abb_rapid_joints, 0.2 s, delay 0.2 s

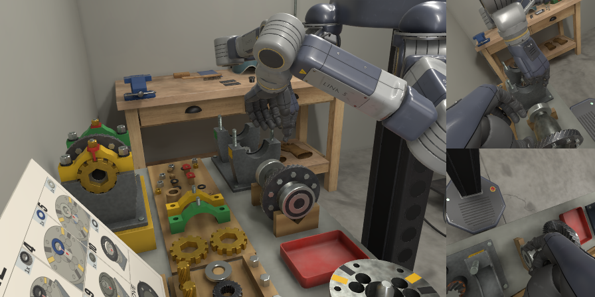R joints 6 90 -76 98 92 -100 -31, 352 8 193, 32 -45 -83, -44 71 -55, 72, tips 15 -12 123, 15 105 124, 7 43 74, -10 41 66, -22 39 59. L joints 52 79 -60 86 119 -103 -41, 410 186 253, -26 -7 -96, -2 100 -7, 29, tips 15 -25 124, 21 -69 125, 4 -69 125, -12 -70 122, -28 -72 110. Torso joints 592. Base. Camera 720 835 505, -25 -89 -39, -96 29 -5
T_ROB_R: MoveAbsJ [6.4,89.6,-75.9,98.4,91.9,-100.2,-30.5], vmax, fine, tool0;
T_ROB_R: g_MoveTo 71.5;
T_ROB_R: Set_thumb [15.4,-12.2,122.7];
T_ROB_R: Set_index [15.5,105.4,123.5];
T_ROB_R: Set_middle [6.6,43.4,74.4];
T_ROB_R: Set_ring [-9.9,40.7,65.7];
T_ROB_R: Set_little [-21.7,39.4,59.1];
T_ROB_L: MoveAbsJ [51.7,78.9,-60.3,85.7,118.6,-103.2,-40.8], vmax, fine, tool0;
T_ROB_L: g_MoveTo 29.5;
T_ROB_L: Set_thumb [15.0,-24.5,124.4];
T_ROB_L: Set_index [21.1,-69.1,125.5];
T_ROB_L: Set_middle [4.0,-68.9,125.3];
T_ROB_L: Set_ring [-12.3,-70.2,121.5];
T_ROB_L: Set_little [-27.5,-72.0,109.5];
Set_torso [591.9];
Set_base [0.0,0.0,0.0];

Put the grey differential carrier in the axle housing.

T_ROB_R: MoveAbsJ [-2.0,89.0,-80.4,97.0,87.2,-99.7,-41.2], vmax, fine, tool0;
T_ROB_R: g_MoveTo 71.6;
T_ROB_R: Set_thumb [15.5,-12.3,122.6];
T_ROB_R: Set_index [15.7,106.0,123.8];
T_ROB_R: Set_middle [6.6,43.4,73.6];
T_ROB_R: Set_little [-21.5,39.3,59.2];
T_ROB_L: g_MoveTo 29.3;
T_ROB_L: Set_thumb [15.0,-24.4,124.4];
T_ROB_L: Set_index [21.0,-69.2,125.1];
T_ROB_L: Set_middle [4.0,-68.6,124.9];
T_ROB_L: Set_ring [-12.4,-70.4,121.6];
T_ROB_L: Set_little [-27.4,-72.3,109.5];
Set_base [-0.1,0.0,0.0];
